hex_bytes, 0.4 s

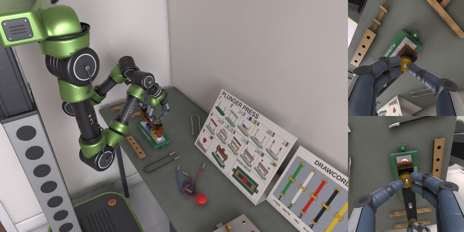R -101 753 1076, -8 99 6, -88 -5 -47, 12, tips 0 -13 142, 12 16 145, -12 16 146. L -180 753 1212, 6 100 -8, 45 4 89, 11, tips 0 12 142, 12 -17 146, -12 -15 145. Base. Camera 1679, -2 57 82, 100 4 0

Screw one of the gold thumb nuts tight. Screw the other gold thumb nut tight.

80B80C80188D7B1E68FFF8008008008008008008008008007EE7FA7F789A84CE3BFF28007DA7E58008277EA8008197F3800800800
